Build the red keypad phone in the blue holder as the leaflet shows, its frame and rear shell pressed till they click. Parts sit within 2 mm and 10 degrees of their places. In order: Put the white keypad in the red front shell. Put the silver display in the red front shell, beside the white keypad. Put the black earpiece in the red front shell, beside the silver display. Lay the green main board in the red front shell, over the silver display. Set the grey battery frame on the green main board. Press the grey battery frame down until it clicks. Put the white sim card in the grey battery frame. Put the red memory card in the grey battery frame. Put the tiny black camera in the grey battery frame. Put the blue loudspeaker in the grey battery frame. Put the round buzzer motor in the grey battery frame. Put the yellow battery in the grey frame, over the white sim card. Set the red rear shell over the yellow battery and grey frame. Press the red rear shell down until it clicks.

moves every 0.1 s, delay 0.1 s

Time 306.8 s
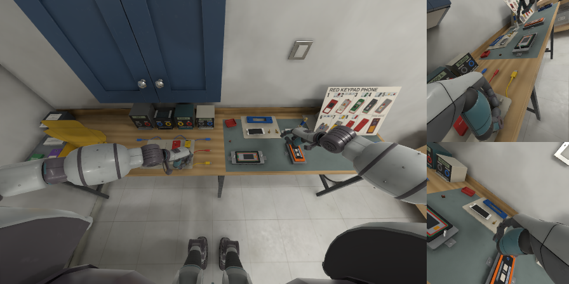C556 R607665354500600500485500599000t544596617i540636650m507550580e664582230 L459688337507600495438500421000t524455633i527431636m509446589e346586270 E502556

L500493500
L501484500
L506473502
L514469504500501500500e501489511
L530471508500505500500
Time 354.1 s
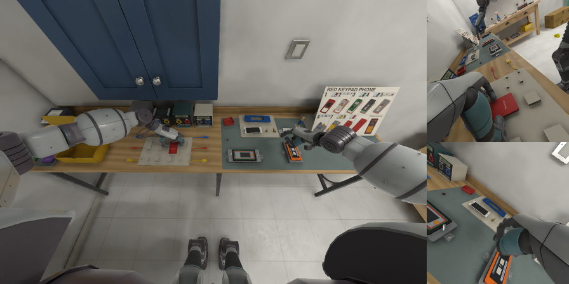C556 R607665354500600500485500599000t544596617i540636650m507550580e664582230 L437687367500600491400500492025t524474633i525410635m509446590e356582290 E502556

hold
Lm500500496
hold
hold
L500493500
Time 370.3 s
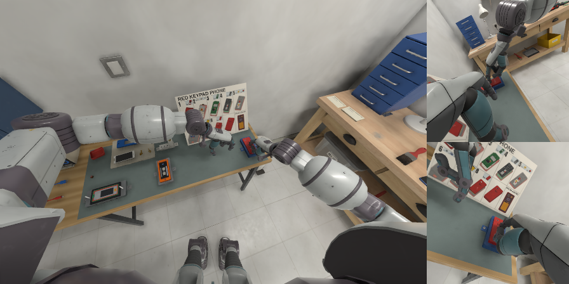C556 R563679348498600500486500599000t544596617i539636650m507550580e643616237 L511664346505599488407500464045t522487652i521397653m509446593e377585312 E502556

R501524501
hold
Ri502495502
hold
Ri502494503
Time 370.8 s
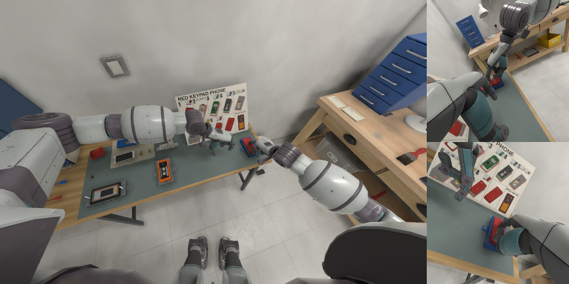C556 R563680348497600504486496599000t544596617i539641647m507550580e643616234 L511664346505599488407500464045t522487652i521397653m509446593e377585312 E502556

Ri502494503
Ri502493503
Ri502491504
hold
R501515502i502490504
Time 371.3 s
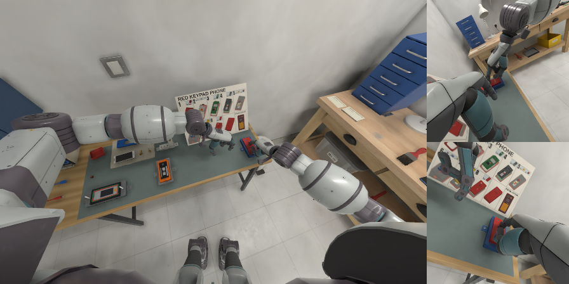C556 R563680348497600504486496599000t544596617i540640648m507550580e643617234 L511663346505599488407500464045t522487652i521397653m509446593e377585312 E502556

R501509502i502489504
R501496502
R501482501i501488504
R512473505
R528470510i500497501
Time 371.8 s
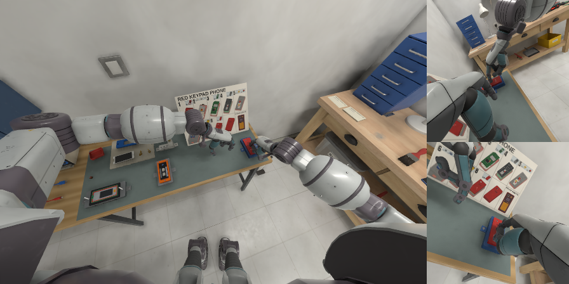C557 R563675346500600497486503599000t544596617i542630652m507550580e644615235 L511663345505599488407500464045t522487652i521397653m509446593e377585310 E502556

R543478513499500499500i499506498
R550488515501500500500i499507498
R550494515502500501500i499506498
R547496515503500501500e519470493
R539497512 L500502500
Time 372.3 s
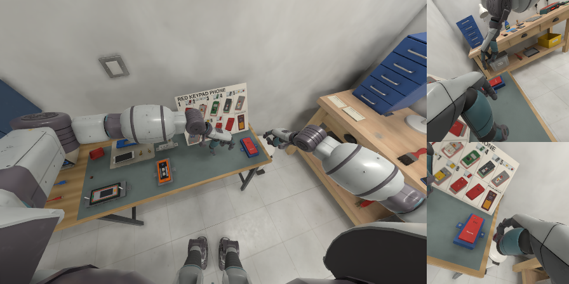C556 R584666354500600497486503599000t544596617i541635650m507550580e653602236 L510663345505599488407500464045t522487652i521397653m509446593e377585311 E502556

R532498509502500500500
R523499507
R516500504
R509500503
R504500501
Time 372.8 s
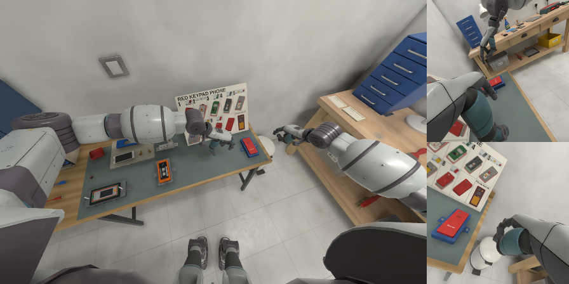C556 R598665358500600500486500599000t544596617i540636650m507550580e659593235 L511663345505599488407500464045t522487652i521397653m509446593e377585311 E502556

hold
hold
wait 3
R500502500
hold
R500502499
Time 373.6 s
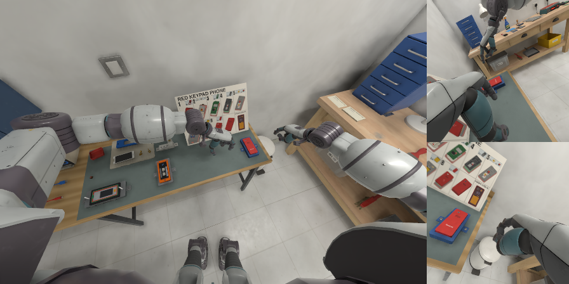C556 R598665359500600500486500599000t544596617i540636650m507550580e659592235 L511663345505599488407500464045t522487652i521397653m509446593e377585311 E502556

hold
hold
hold
hold
hold
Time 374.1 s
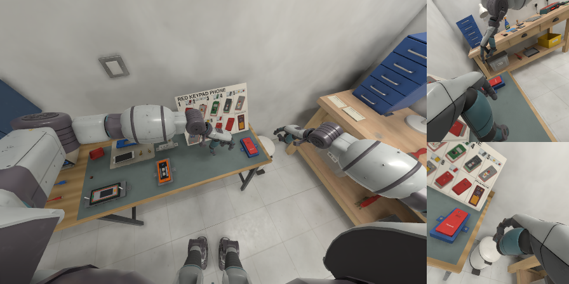C556 R598665358500600500486500599000t544596617i540636650m507550580e659592234 L511663345505599488407500464045t522487652i521397653m509446593e377585311 E502556

hold
hold
hold
hold
hold
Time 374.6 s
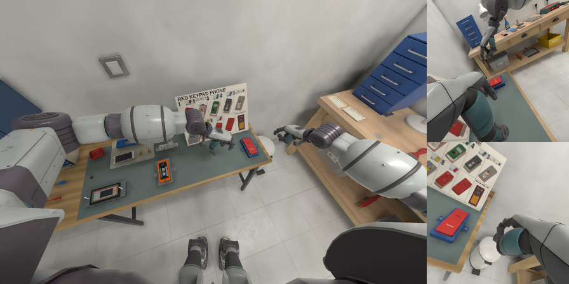C556 R598665358500600500486500599000t544596617i540636650m507550580e659592234 L511663345505599488407500464045t522487652i521397653m509446593e377585311 E502556

done
